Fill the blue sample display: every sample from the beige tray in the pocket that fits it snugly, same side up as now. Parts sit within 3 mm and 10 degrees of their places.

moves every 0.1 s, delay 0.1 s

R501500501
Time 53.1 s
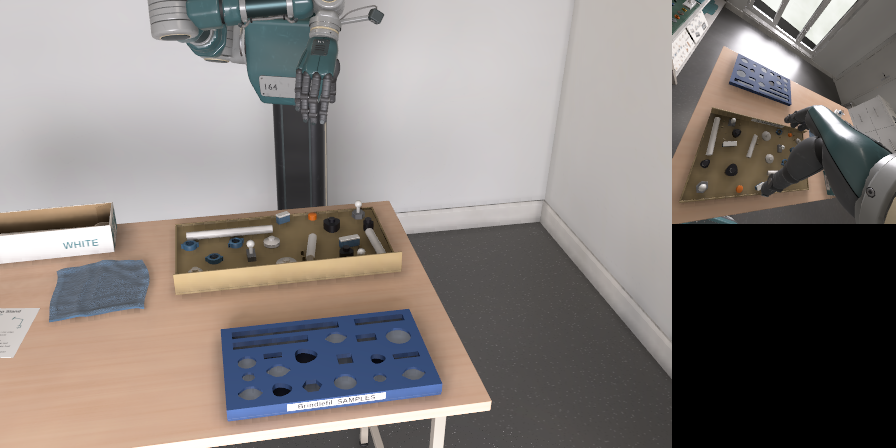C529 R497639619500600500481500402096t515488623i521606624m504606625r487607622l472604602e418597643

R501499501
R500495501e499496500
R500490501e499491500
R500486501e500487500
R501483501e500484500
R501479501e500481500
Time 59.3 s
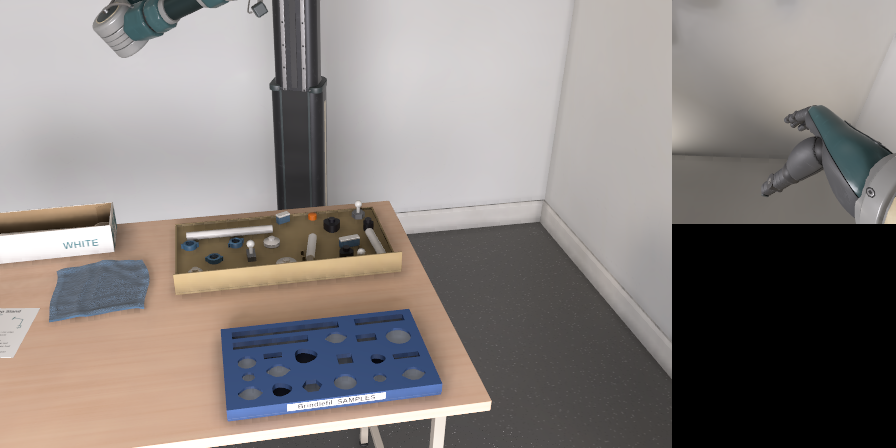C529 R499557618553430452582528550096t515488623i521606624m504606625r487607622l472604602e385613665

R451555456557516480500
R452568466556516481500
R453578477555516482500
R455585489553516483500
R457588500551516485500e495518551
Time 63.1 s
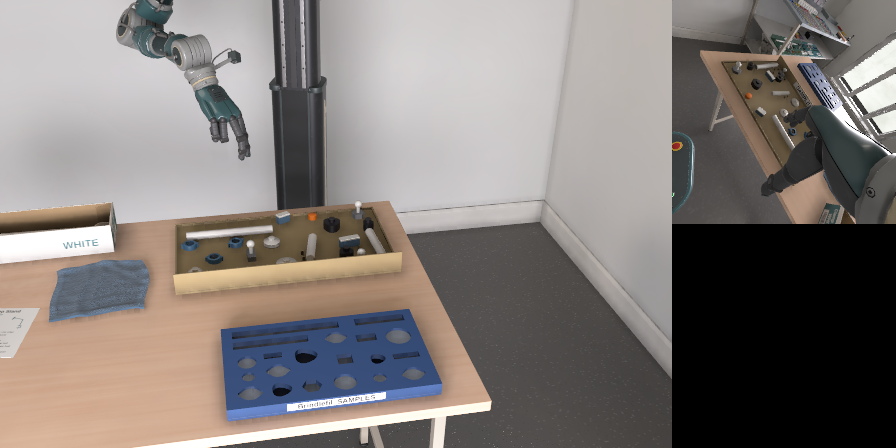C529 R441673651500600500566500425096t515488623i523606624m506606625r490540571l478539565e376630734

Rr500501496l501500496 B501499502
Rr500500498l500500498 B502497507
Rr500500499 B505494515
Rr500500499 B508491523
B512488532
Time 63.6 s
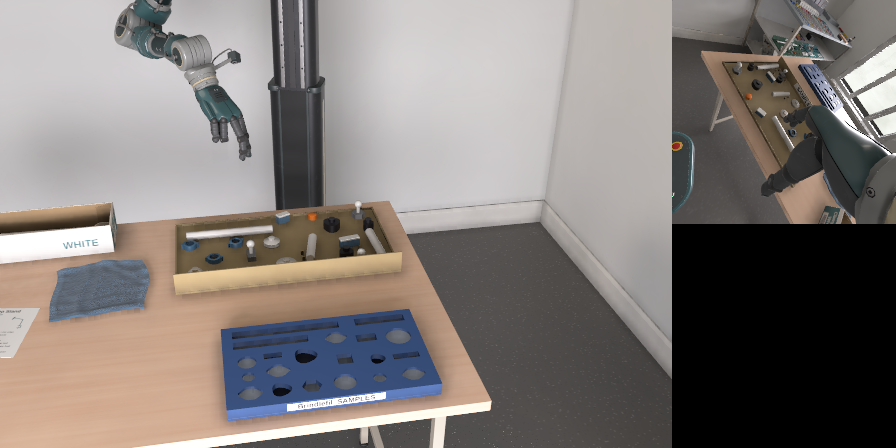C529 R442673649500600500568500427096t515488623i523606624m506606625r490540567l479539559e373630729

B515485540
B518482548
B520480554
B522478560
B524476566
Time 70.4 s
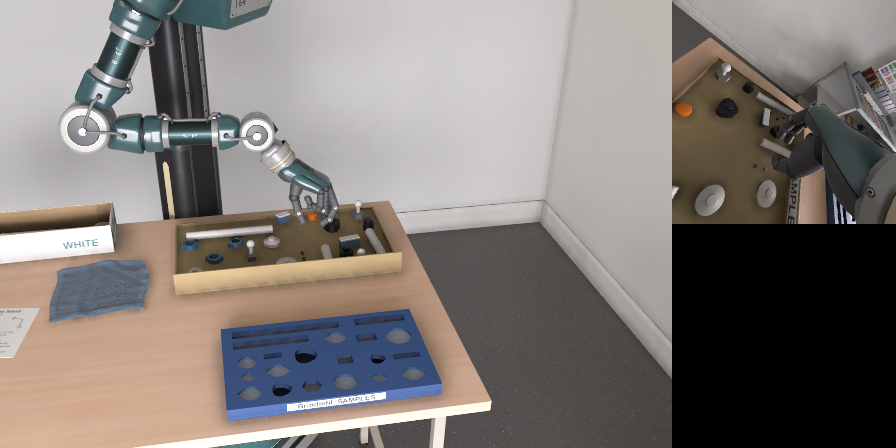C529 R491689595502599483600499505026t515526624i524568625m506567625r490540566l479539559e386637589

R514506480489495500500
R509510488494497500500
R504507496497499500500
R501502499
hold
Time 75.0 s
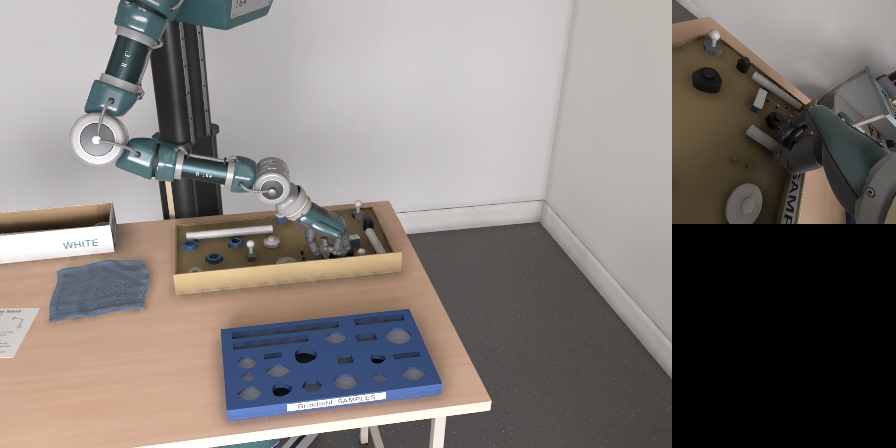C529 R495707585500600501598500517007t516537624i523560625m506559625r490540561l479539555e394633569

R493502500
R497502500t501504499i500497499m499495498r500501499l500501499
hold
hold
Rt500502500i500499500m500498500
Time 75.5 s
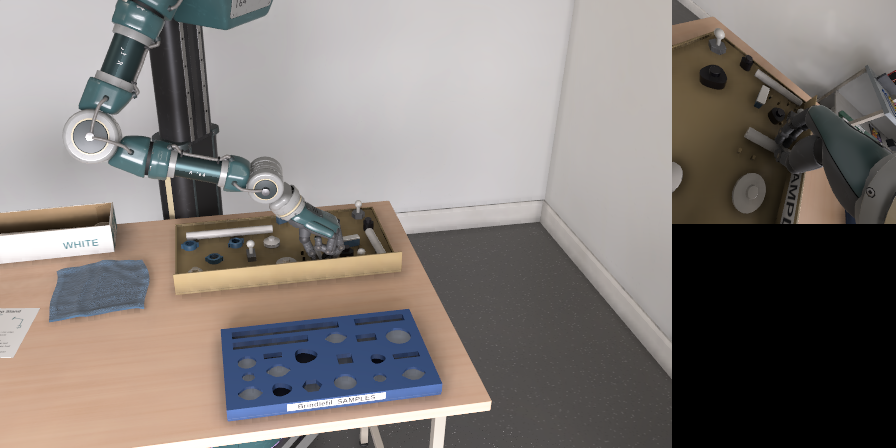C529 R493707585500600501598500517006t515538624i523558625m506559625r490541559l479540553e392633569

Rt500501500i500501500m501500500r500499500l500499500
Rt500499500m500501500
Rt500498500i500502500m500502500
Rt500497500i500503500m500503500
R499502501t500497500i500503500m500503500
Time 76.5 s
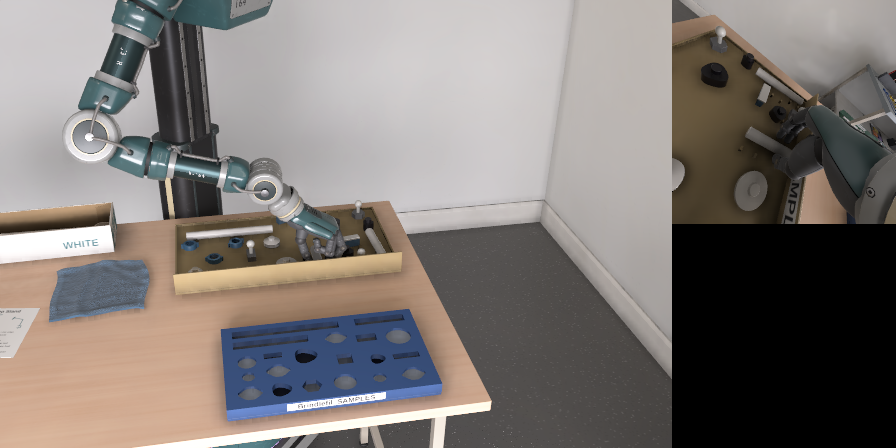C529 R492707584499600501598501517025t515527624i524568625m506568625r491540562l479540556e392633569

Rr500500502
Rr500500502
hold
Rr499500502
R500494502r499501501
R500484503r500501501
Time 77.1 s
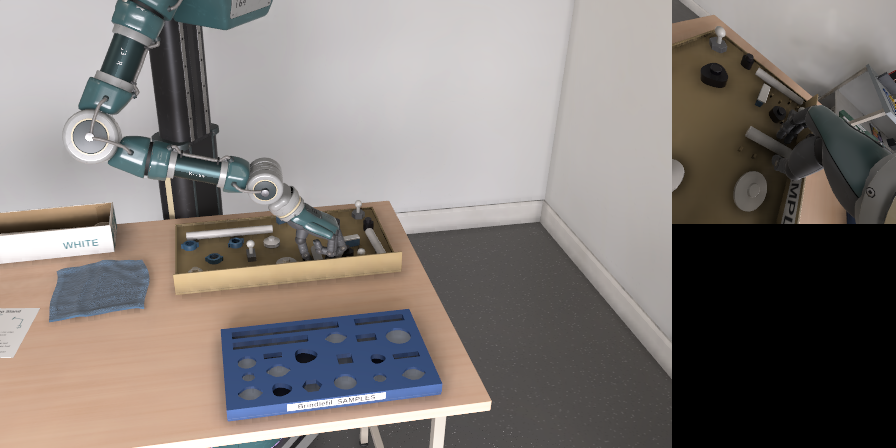C529 R492707584499600501598501517025t515527624i524568625m506567625r490539565l479540559e392633569

R499482506
R498490511
R498498512
R499500508
hold
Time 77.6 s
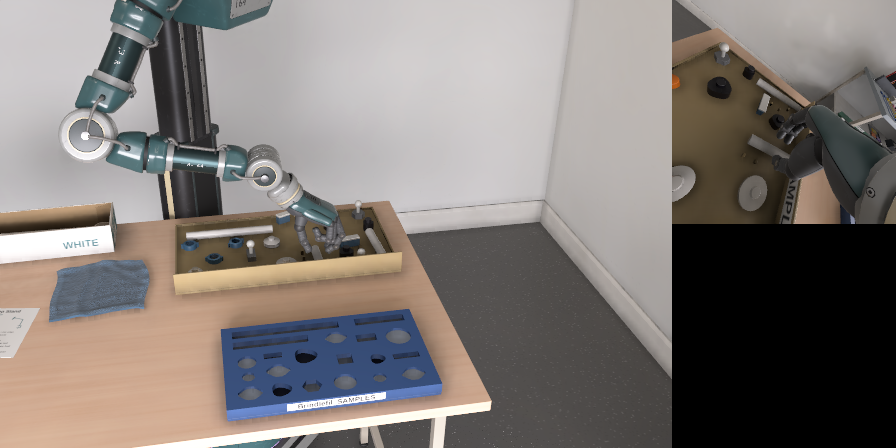C529 R492702588499600501599501517025t515527624i524568625m506567625r490540566l479540559e390632571

hold
hold
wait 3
R500505501500498500500
R500511501500497500500
R500514501
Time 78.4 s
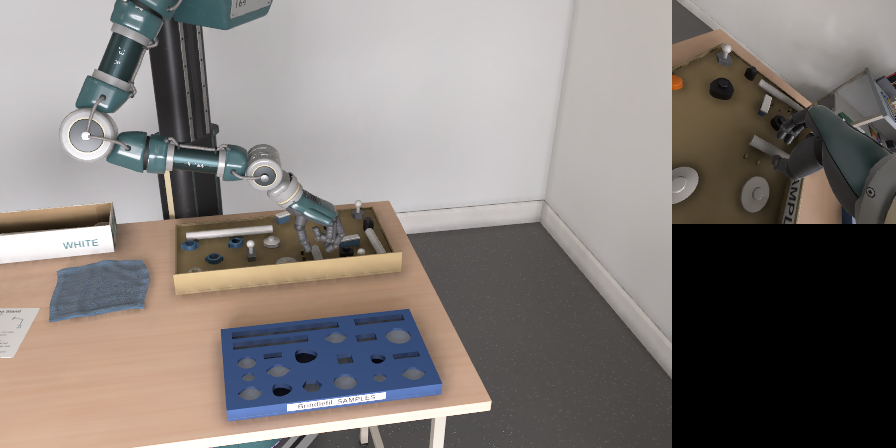C529 R492703588499600501598501519025t515527624i524568625m506567625r490540566l479540559e391632570

R499513501500499500500
R500509501
R500506501
hold
hold
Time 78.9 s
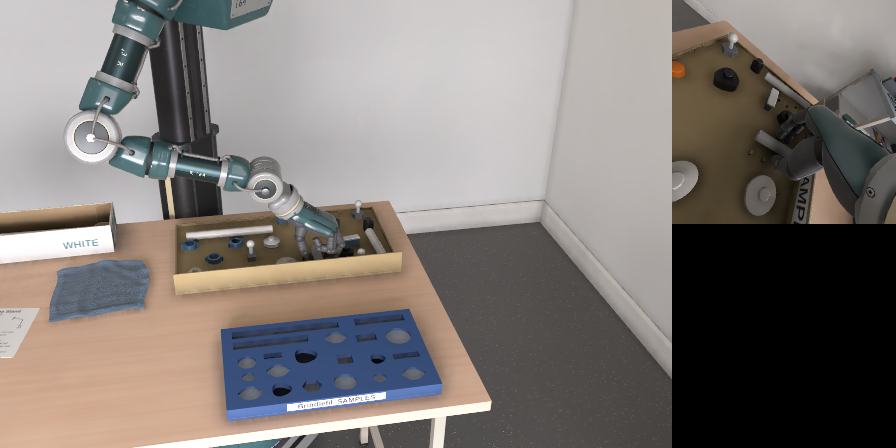C529 R492709588499600501598501521025t515527624i524568625m506567625r490540566l479540559e392633570

hold
Rt500504500i500496500m500495500
hold
Ri500496500m500495500
Rt500503500i500496500m500495500
Rt500503500i500496500m500495500
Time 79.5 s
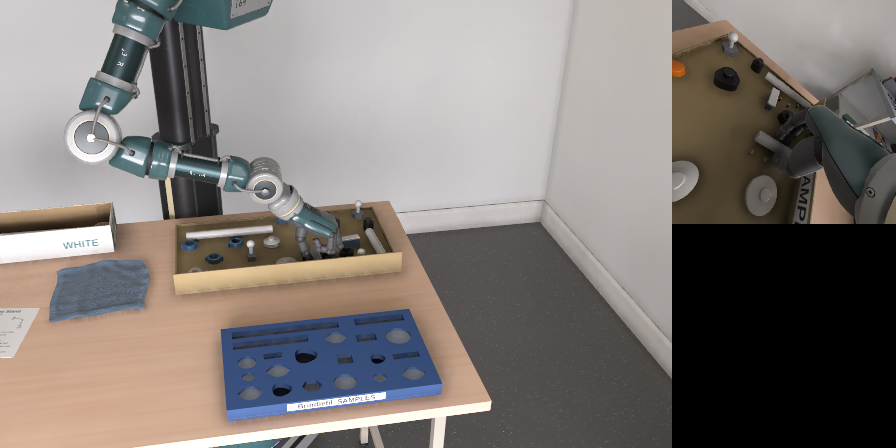C529 R492709588499600501598501521017t515531624i524564625m506562625r490540566l479540559e392633570

Rt500499500i500496500m500499500
Ri500496500m500501499
Rt500503499i499500500m500497499
Rt501509498i499499499m500495498r500500499l500500499
Rt501513497i499497499m500493498r500500497l500500497
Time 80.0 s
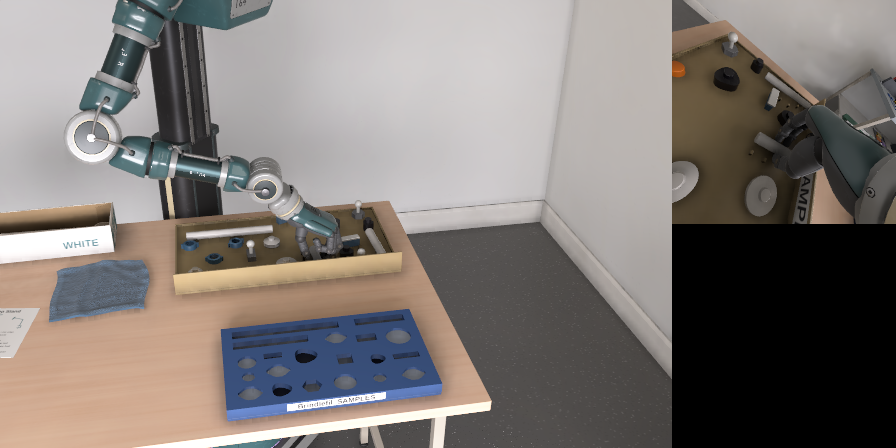C529 R492709588499600501598501521015t515530624i523560625m506560625r490540566l479540559e392633570

R500493501i500496499l501500497
R500481501r500500497
R500467501r500500497l501501498
R500454501m499493497l500500498
R506456490500506500500i499496498r500500497l500500498
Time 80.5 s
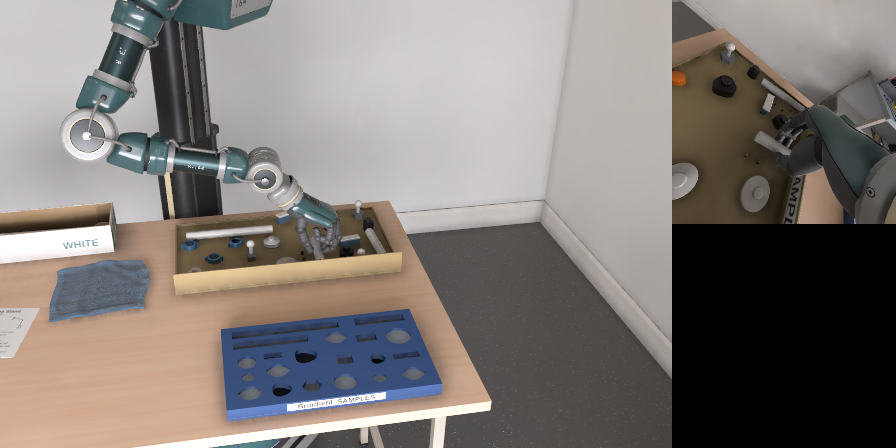C529 R492698588499600501598500520013t515532624i524560625m507560625r491540561l479540555e390630567

R516472470500518500500r500500497l500500498
R523487458500527500500
R524495456500531500500r499501498l500501498
R522499459500533501500
R521500462499533501500
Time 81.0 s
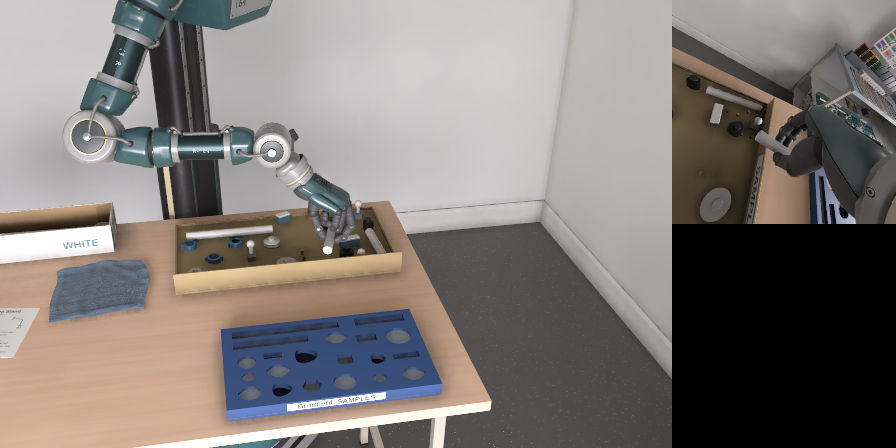C529 R501688570500600502598501480013t515532624i523560625m506559625r490541558l479541553e397638576

R520500463499533500500r500501499l500501499
R519500464499534500500
R519500464499534501500
R520500464499533501500i500496499r500501499l500500499
R521505463499533500500e546504499
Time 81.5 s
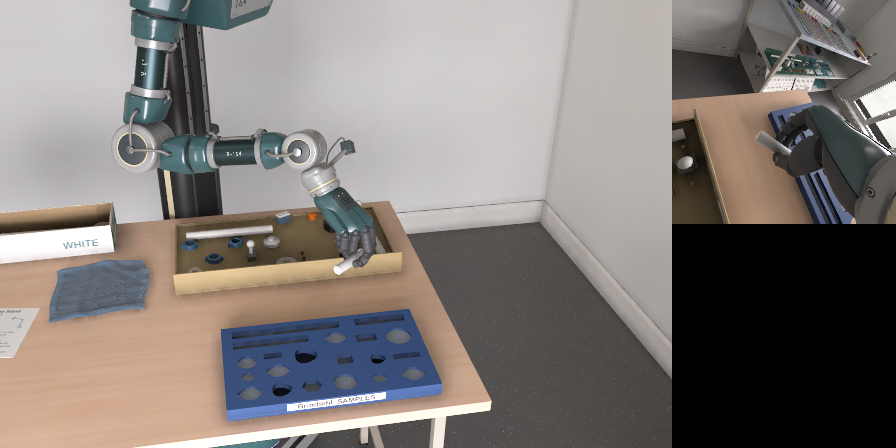C529 R512688550500600502568502427013t515532624i523560625m506559625r490542557l478542551e418647589

R521513462499532500500e542497480
R517520467499529501500e536493475
R511526478499523501500e530494484
R506527490499516500500e519495490
R503523498499508500500e510497493
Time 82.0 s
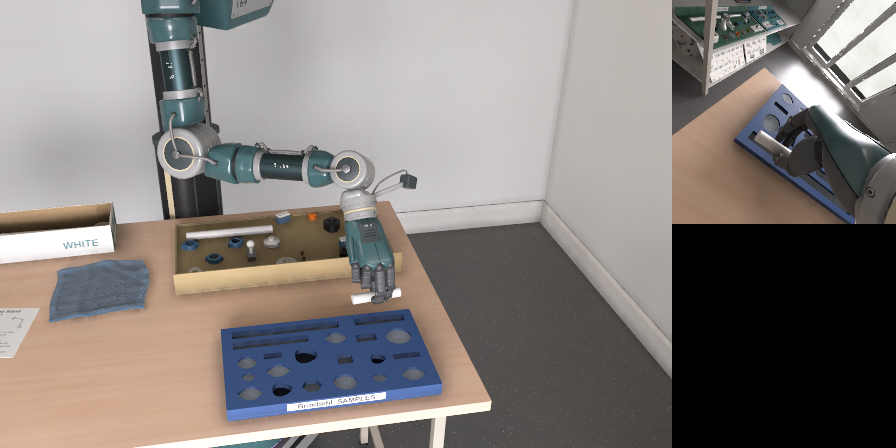C529 R521698534499600502523502403013t515532624i524560625m506559625r490542556l478542551e435644581

R500514500499503500500e505498496
R499506501
R500501501
R500500501500500500500
hold
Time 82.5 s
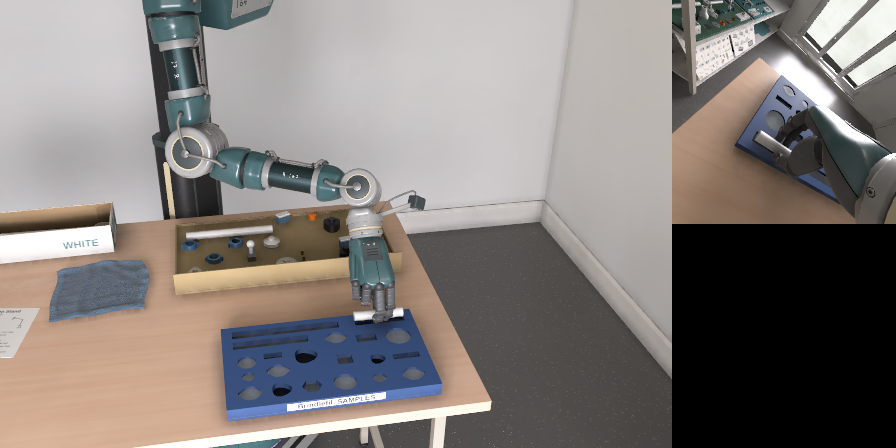C529 R521703533499600501518501402013t515532624i524560625m506559625r490542556l478542551e437644580

hold
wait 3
R501499501499499501500
R502498501498498503500
R502499501
hold
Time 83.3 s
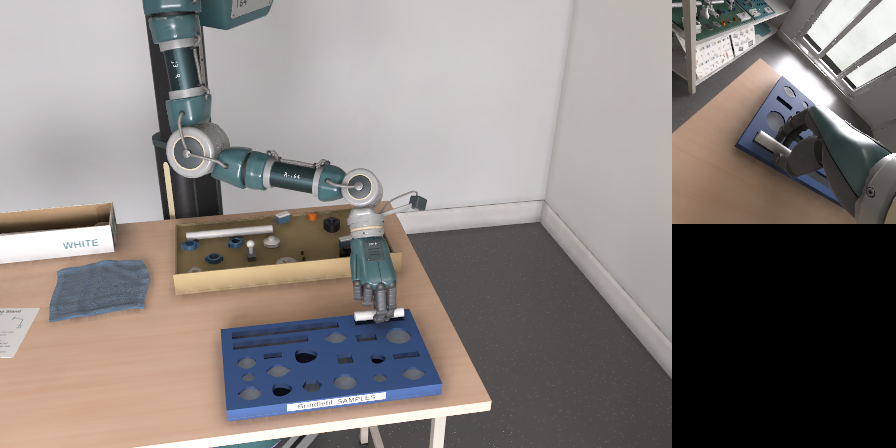C529 R522703533497600499520500402013t515532624i524560625m506559625r490542556l478542551e438644580

R499500501t499511497r500501500
R499501501
R499502500
R499502500
hold
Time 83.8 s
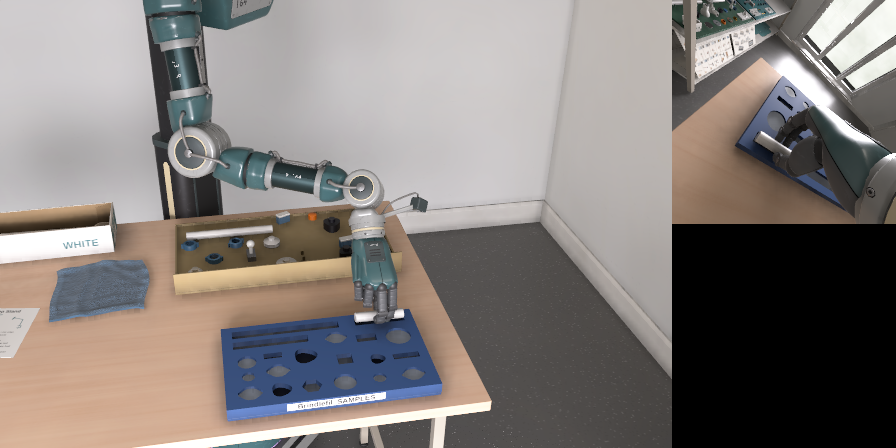C529 R522704533497600499520500402013t515532624i524560625m506559625r490543556l478542551e438644580

hold
hold
hold
Rt500508498i500498500m500495498
Rt500503499i500499500m500498499
Rt500499500i500501500m500501500
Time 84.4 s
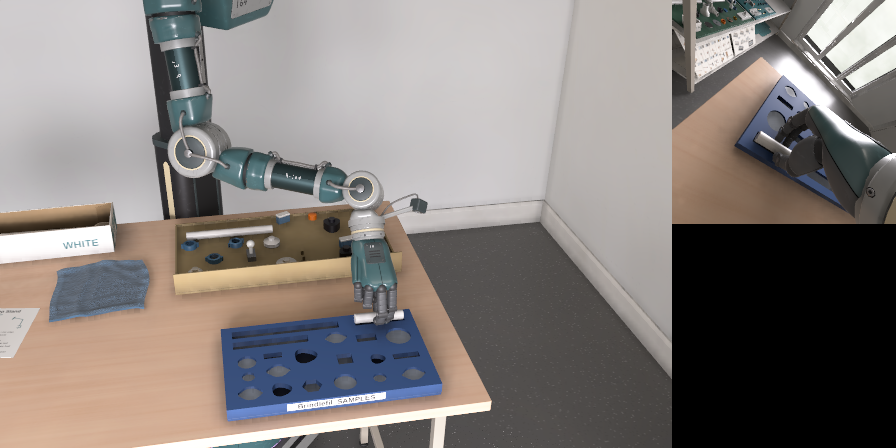C529 R521704533497600499520500402013t515531624i524560625m506560625r490543556l478542551e438644580

Rt500499500m500501500
Rt500498500i500502500m500502500
Rt500497500i500504500m500505500r500499502l500499501
Rm500505500r500497503l500499504
Ri500503500r500497504l501498506
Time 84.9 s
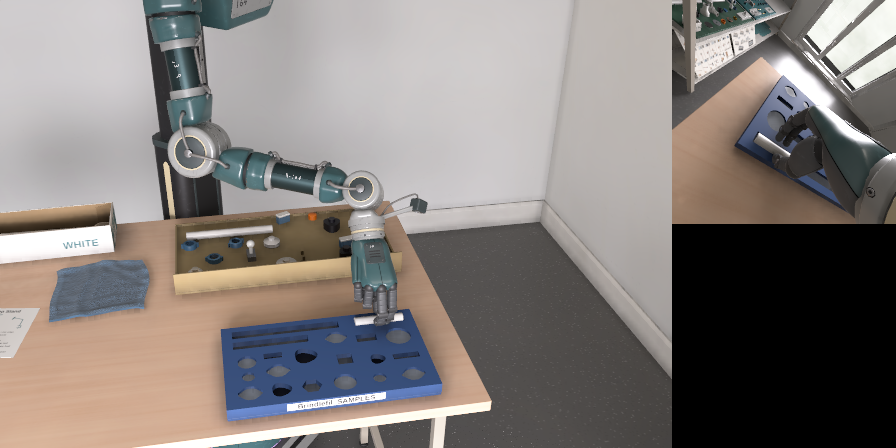C529 R521704533497600499520500402021t514528624i524564625m506564625r490542558l478541552e438644580

Rr500499506l500500504
Rr500500505l500500503
Rr500499503l500500502
Rr500500502
Rr500500502l501500501
R499498502t501497500i500503500m500503500l501500501
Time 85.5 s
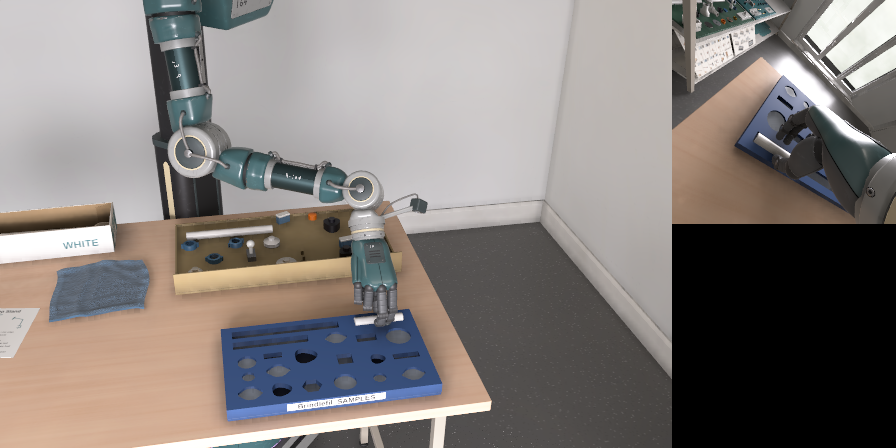C529 R521704533497600499520500402023t514528624i524565625m506566625r490540564l478540558e438644580

R496488504t501494500i500507500m500506500
R489479509m500506500l500499501
R474480519500501500500
R460487529
R452494534500502500500e451504517
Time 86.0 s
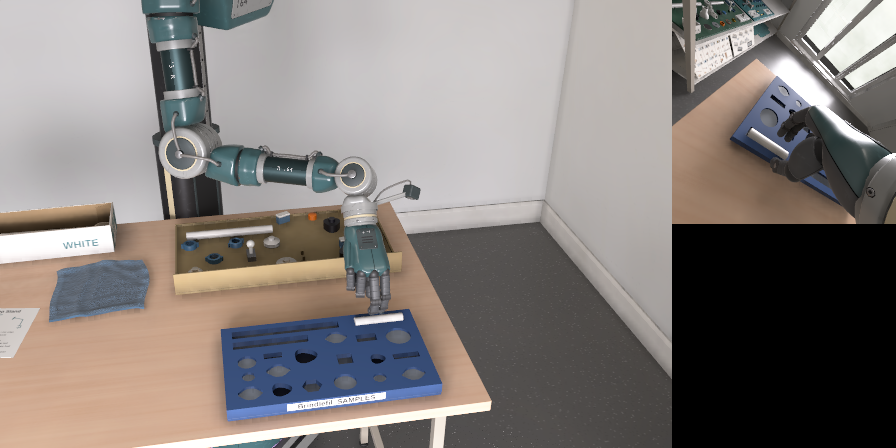C529 R514697538497600499519500402035t515522624i524572625m506572625r490540566l479539559e426646583

R450498536500502499500e449501518
R450500536500502500500e449497521
R450501537501503500500e450493523
R450501537501503500500e450489523
R449501536500503500500e450485523
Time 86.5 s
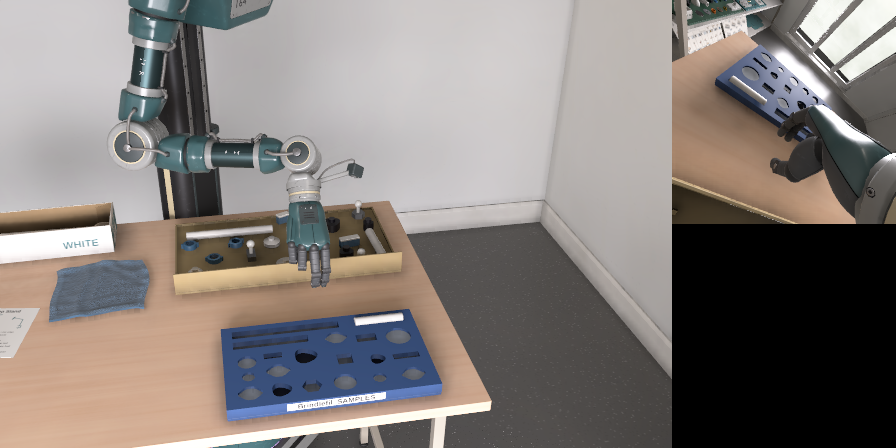C529 R487696557498600500515500401035t515522624i524572625m506572625r490540566l478539559e398643595

R450501536500503500500e451481523
R451501537500503499500e453477523
R451501537e454473522
R450501536500502500500e456469520
R452501535501502500500e460467518
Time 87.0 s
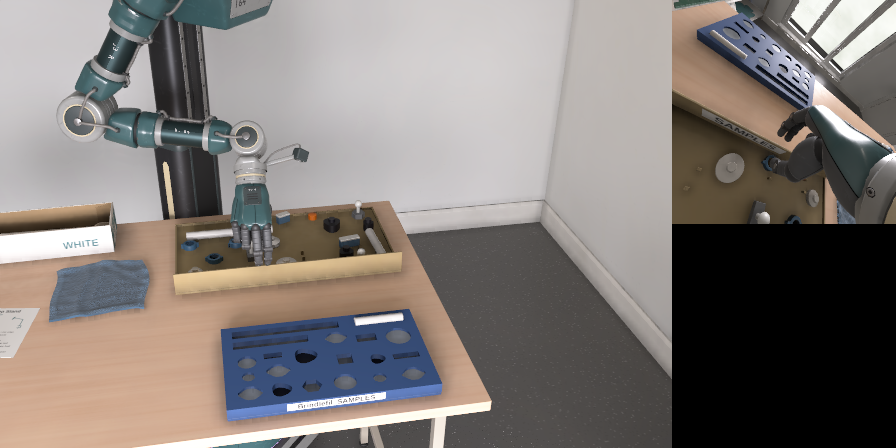C529 R459696576500600500510500401035t515522624i524572625m506572625r490540566l478539559e373630606

R455503533501502500500e465467517
R461508528500502500500e473472513
R470512522e482479509
R482515514
R491516507
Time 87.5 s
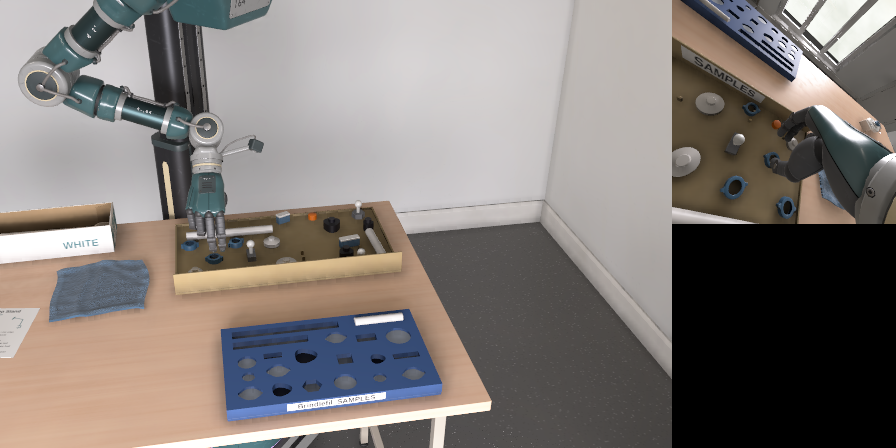C529 R438700590500600500507500400035t515522624i524572625m506572625r490540566l478539559e360617613

R498510503
hold
hold
R501500500
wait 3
R502501499
hold
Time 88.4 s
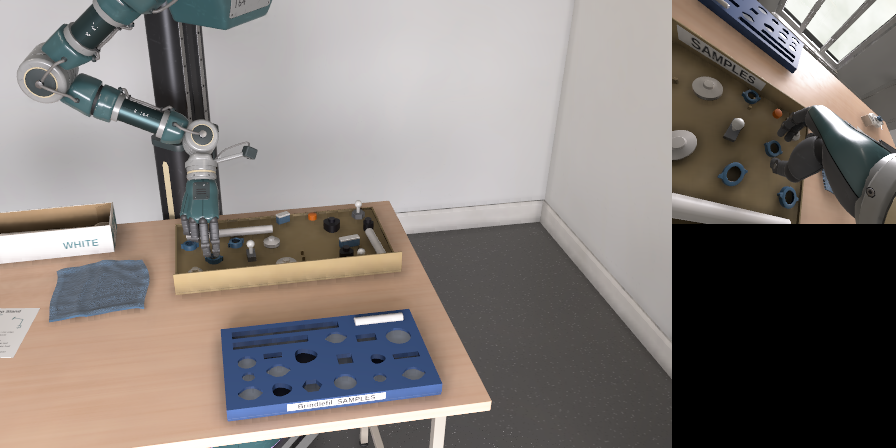C529 R437703591500600500507500400035t515522624i524572625m506572625r490540566l478539559e361618613

hold
hold
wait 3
R501504500
R502509501
R502511501
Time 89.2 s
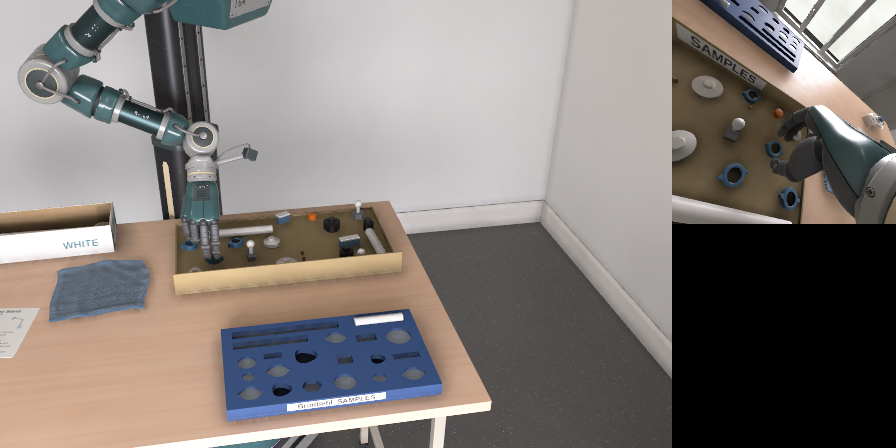C529 R437705591500600500507500400035t515522624i524572625m506572625r490540566l478539559e361619614

R501510501
R501507500
R501504500
hold
hold
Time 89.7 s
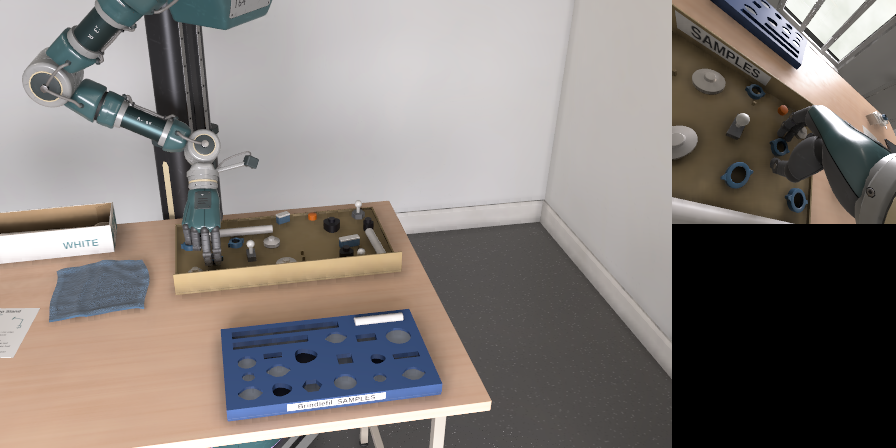C529 R437709591500600501507500400035t515522624i524572625m506572625r490540566l478539559e363620614

R501500500
hold
Rt500503500i500498500m500497500
Rt500506500i500496500m500495500
Rm500495500
Rt500504500i500496500m500495500
Rt500504500i500496500m500495500
Rt500499500i500496500m500500499
Rt500501499i500501500m500499499
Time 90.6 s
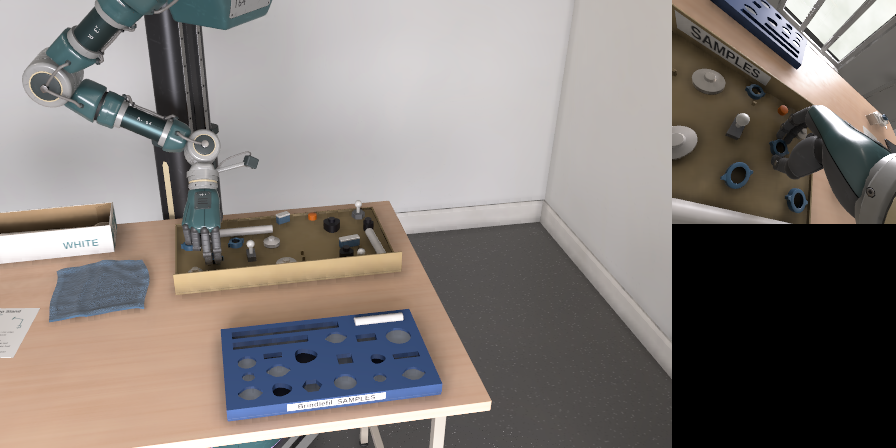C529 R437709591500600500507500400025t515527625i524567625m506567626r490540566l478539559e362620614

Rt500506499i499499500m500497499
Rt501511498i499498499m500494499r500500497l501500498
Rt500509498m500495499
R501498500i500496499m500495498r500500497l501501497
R502487499t500508498m499494498r500500497
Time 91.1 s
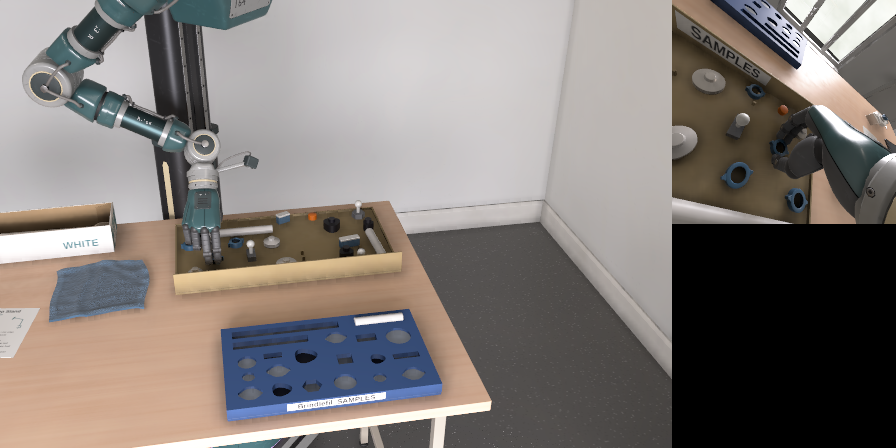C529 R437708591500600501507500400023t516528624i524567625m507566626r490540563l479539557e362620614

R504475494r500500497l500500498e492492493
R510470479t500509498r500500497l500500498e495496483
R517473462500499500500r500500497l500500498e501503474
R523484449499498500500t500510497i499496499l500501498e508511467
R526494444499498500500r500501498l500501498e515515463
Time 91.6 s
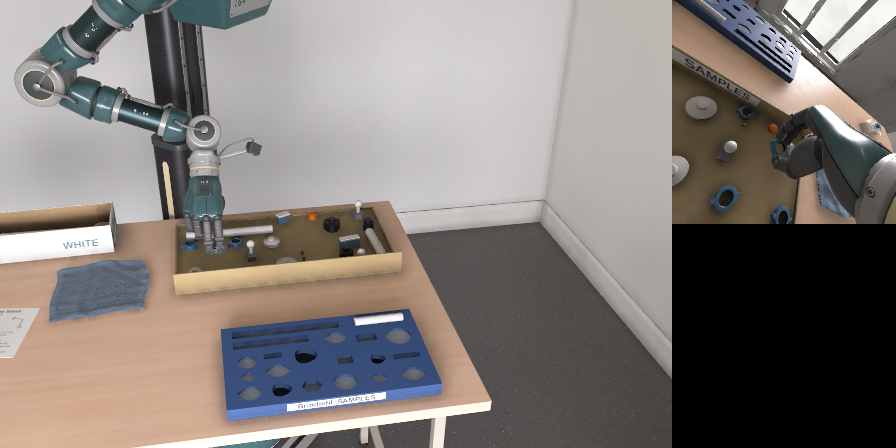C529 R442696579501600500508500400023t516528624i524566625m506565625r491540559l479540554e362620604

R526498443500498500500l500501498e518515461
R526498443500498500500t500511498i499495499m500494498r499501498e519513461
R525499443500498500500r499501499l500501499e521511461
R525499443499498500500l500501499e523508462
R525498443499498500500r500502499e524506463
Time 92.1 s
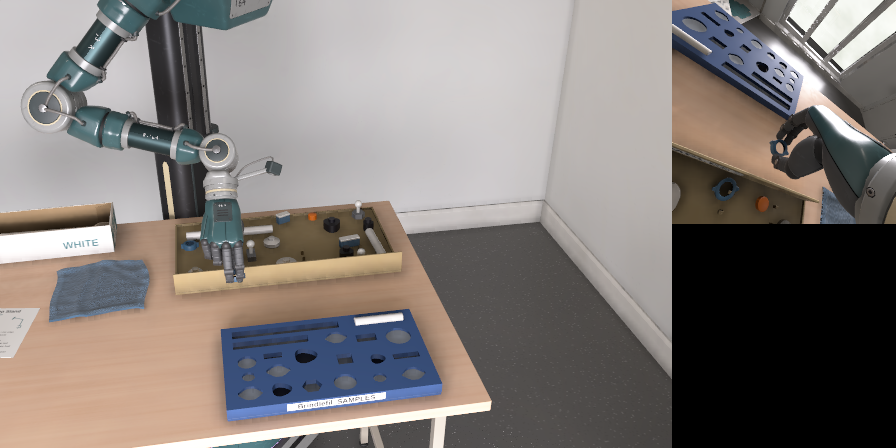C529 R454696552500600501512500401022t516528624i523566625m506565625r490541557l478541552e371626587

R525498443500498500500e525505464
R525499443500498500500t500505499i500497500m500497500e527503466
R525499444499498500500t499494502i501502501m501502502r500498510l501497509e528502468
R524499445499498500500t499497502i501499501m501499502
R522500450t499498502i501498501m500497501
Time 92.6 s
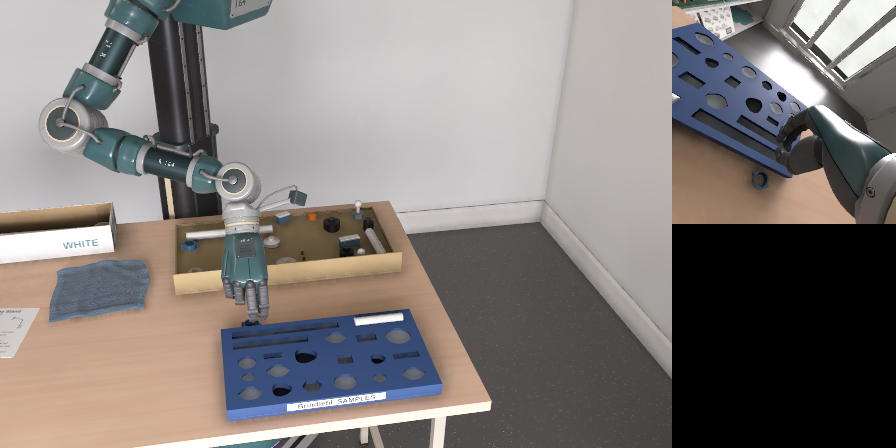C529 R470696517500600500516500401009t515537623i523562625m506560625r490541561l479540555e390629565

R513500471500499499500t500503501m500495500l500500502
Rt500504500i500495500m500495500
Rt500505500i500495500m500495500
R499499502500500500500t500499500i500499500m500503500
Rt500491500i500507500m500510500
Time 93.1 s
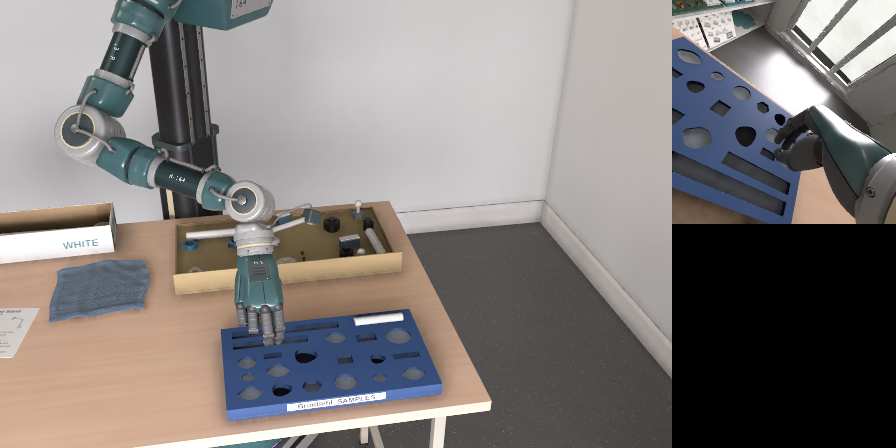C529 R474696507501600501517501402000t515540624i524556626m506553625r490541566l479539560e394629562

Rt500484500i500514500m500516500
Rt500483500i500515500m500515500
R500499501t500489500m500510500
hold
hold
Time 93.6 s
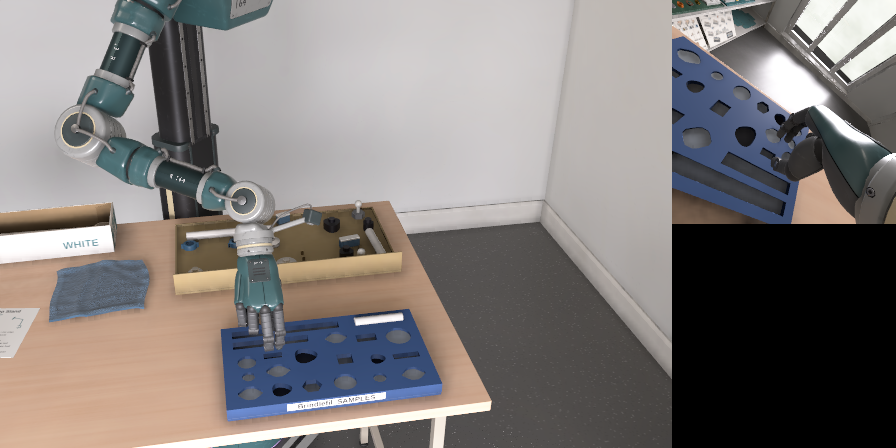C529 R475696506500600501517501402035t515522624i524572625m506572625r490541566l479539560e394629562

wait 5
R499499502
R499498503
R499498502
hold
hold
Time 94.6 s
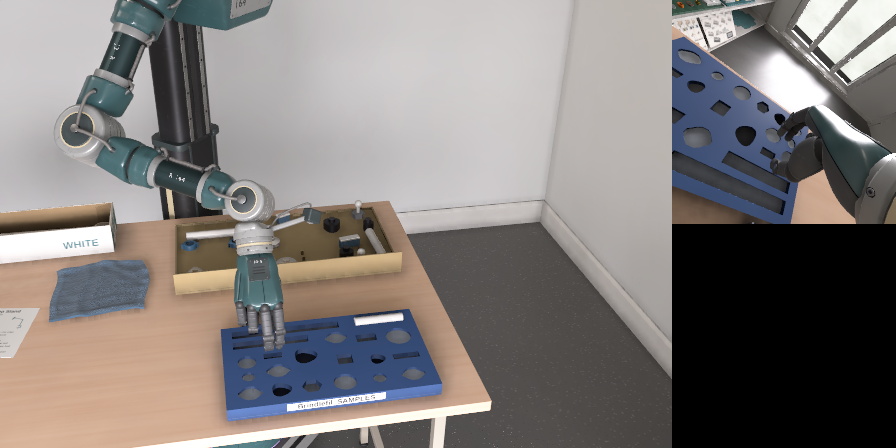C529 R474696507500600501517501402037t515521624i524573625m506573625r490541566l479539560e394629562

hold
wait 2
R500493501
R500487501
R499486502499500500500
R499488502
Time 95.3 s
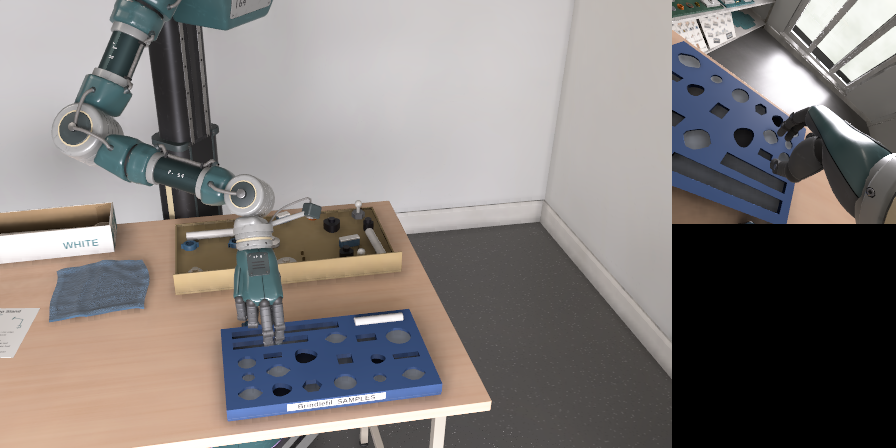C529 R474692507500600500517500402037t515521624i524573625m506573625r490541566l479539560e393628561

R500493502
R501497501
hold
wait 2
Rt500496501i499505501m500496498
Rt500486502i497516502m499483487
